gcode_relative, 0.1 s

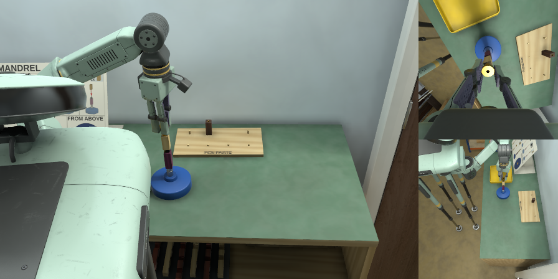R 497 -196 219, 0 0 -100, 89 -45 0, 23. Base. Camera -387 -277 830, 80 -3 -61, -7 -100 -4

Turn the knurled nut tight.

G91 G1 X0.0 Y0.0 Z0.0 A0.0 B0.0 C-11.8 S0.2
